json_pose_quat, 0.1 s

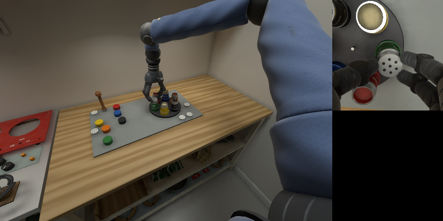R 807 -165 974, -6 3 -100, -26 96 5, 28, tips 0 -25 176, 15 27 178, -15 25 177. Base. Camera 139 -30 1434, 73 -23 -64, -30 -95 0
{"arm": {"position": [0.807, -0.165, 0.974], "rotation": [0.026, 0.132, -0.991, -0.020], "gripper": 0.028, "thumb": [0.000, -0.025, 0.176], "index": [0.015, 0.027, 0.178], "middle": [-0.015, 0.025, 0.177]}, "base": [0.000, 0.000, 0.000]}

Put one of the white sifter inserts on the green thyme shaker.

{"arm": {"position": [0.805, -0.168, 0.984], "rotation": [0.023, 0.132, -0.991, -0.019], "gripper": 0.033, "thumb": [0.000, -0.028, 0.176], "index": [0.015, 0.029, 0.177], "middle": [-0.015, 0.027, 0.177]}}
